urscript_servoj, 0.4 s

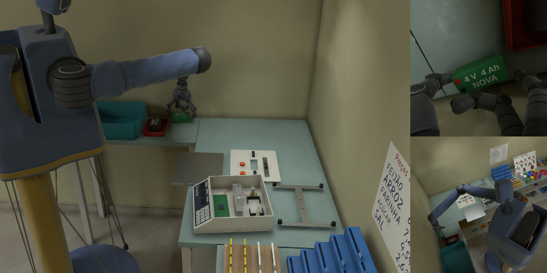R joints 88 -11 -107 72 -67 4 42, 719 344 42, 1 11 -99, -66 74 8, 68, tips 0 -63 173, 15 82 178, -15 -26 119. Torso joints 742. Base. Camera -78 -1553 1048, 39 78 -49, 89 -45 -1
servoj([1.5417, -0.1884, -1.8713, 1.2572, -1.1726, 0.0611, 0.7404])
rq_move(140)
set_thumb([0.000, -0.063, 0.173])
set_index([0.015, 0.082, 0.178])
set_middle([-0.015, -0.026, 0.119])
set_torso([0.742])
set_base([0.000, 0.000, 0.0000])

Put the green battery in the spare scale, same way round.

servoj([1.5416, -0.1882, -1.8709, 1.2581, -1.1723, 0.0606, 0.7412])
rq_move(180)
set_thumb([0.000, -0.061, 0.174])
set_index([0.015, 0.042, 0.181])
set_base([0.000, 0.000, 0.0003])
